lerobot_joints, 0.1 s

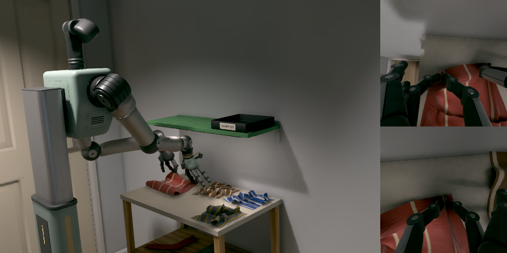R joints 35 -14 -20 45 6 -69 106, 669 0 19, 22 4 -97, 4 -100 -3, 0, tips 0 -7 146, 23 99 132, 0 9 148, -23 99 132. L joints 16 1 -20 84 6 -74 104, 639 124 66, 43 -1 -90, 0 -100 1, 0, tips 0 5 146, 23 -78 145, 0 -13 147, -23 -78 145. Torso joints 847. Base. Camera -725 -1553 701, 66 73 -18, 74 -68 -6
{"right_j1.pos": 35.4, "right_j2.pos": -13.5, "right_j3.pos": -19.8, "right_j4.pos": 44.9, "right_j5.pos": 5.8, "right_j6.pos": -69.4, "right_j7.pos": 106.3, "right_grip.pos": 0, "right_thumb_x.pos": 0.0, "right_thumb_y.pos": -6.9, "right_thumb_z.pos": 146.0, "right_index_x.pos": 23.0, "right_index_y.pos": 99.3, "right_index_z.pos": 131.8, "right_middle_x.pos": 0.0, "right_middle_y.pos": 9.4, "right_middle_z.pos": 147.5, "right_ring_x.pos": -23.0, "right_ring_y.pos": 99.1, "right_ring_z.pos": 131.9, "left_j1.pos": 15.9, "left_j2.pos": 1.3, "left_j3.pos": -19.6, "left_j4.pos": 83.8, "left_j5.pos": 6.2, "left_j6.pos": -74.0, "left_j7.pos": 103.9, "left_grip.pos": 0, "left_thumb_x.pos": 0.0, "left_thumb_y.pos": 4.5, "left_thumb_z.pos": 146.0, "left_index_x.pos": 23.0, "left_index_y.pos": -77.6, "left_index_z.pos": 145.1, "left_middle_x.pos": 0.0, "left_middle_y.pos": -12.6, "left_middle_z.pos": 147.3, "left_ring_x.pos": -23.0, "left_ring_y.pos": -77.6, "left_ring_z.pos": 145.3, "t1.pos": 846.6, "forward.pos": 0.0, "left.pos": 0.0, "turn_left.pos": 0.0}

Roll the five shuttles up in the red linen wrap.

{"right_j1.pos": 34.0, "right_j2.pos": -13.0, "right_j3.pos": -20.8, "right_j4.pos": 48.3, "right_j5.pos": 6.5, "right_j6.pos": -70.4, "right_j7.pos": 106.1, "right_grip.pos": 0, "right_thumb_x.pos": 0.0, "right_thumb_y.pos": 16.9, "right_thumb_z.pos": 132.2, "right_index_x.pos": 23.0, "right_index_y.pos": 93.3, "right_index_z.pos": 136.8, "right_middle_x.pos": 0.0, "right_middle_y.pos": -25.5, "right_middle_z.pos": 126.6, "right_ring_x.pos": -23.0, "right_ring_y.pos": 93.1, "right_ring_z.pos": 136.9, "left_j1.pos": 15.8, "left_j2.pos": 1.4, "left_j3.pos": -19.6, "left_j4.pos": 83.9, "left_j5.pos": 6.2, "left_j6.pos": -74.0, "left_j7.pos": 103.9, "left_grip.pos": 0, "left_thumb_x.pos": 0.0, "left_thumb_y.pos": -7.7, "left_thumb_z.pos": 139.7, "left_index_x.pos": 23.0, "left_index_y.pos": -77.5, "left_index_z.pos": 145.2, "left_middle_x.pos": 0.0, "left_middle_y.pos": 4.5, "left_middle_z.pos": 140.2, "left_ring_x.pos": -23.0, "left_ring_y.pos": -77.5, "left_ring_z.pos": 145.4, "t1.pos": 846.5, "forward.pos": 0.1, "left.pos": 0.0, "turn_left.pos": 0.0}
